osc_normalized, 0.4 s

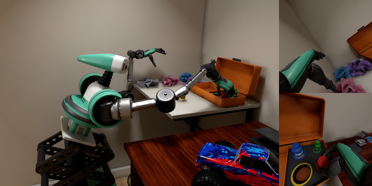R 845 -234 69, 30 32 -90, 74 -67 1, 37, tips 15 17 124, 24 68 125, 6 68 126, -10 43 56, -22 42 51. L 648 277 204, 76 -1 -65, -65 1 -76, 96, tips 15 12 123, 21 -106 124, 4 -106 125, -13 -107 122, -28 -104 102. Base. Camera -102 -1298 498, 33 89 -31, 94 -35 1

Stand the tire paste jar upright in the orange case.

[0.000, 0.002, -0.029, 0.000, 0.000, 0.000, 0.55, 0.000, 0.000, 0.000, 0.000, 0.000, 0.000, 0.000, 0.000, 0.000, 0.000, 0.000, 0.000, 0.000, 0.000, 0.000, 0.000, 0.000, 0.000, 0.000, 0.000, 0.000, -1.00, 0.000, 0.000, 0.000, 0.000, 0.000, 0.000, 0.000, 0.000, 0.000, 0.000, 0.000, 0.000, 0.000, 0.000, 0.000, 0.000, 0.000, 0.000]
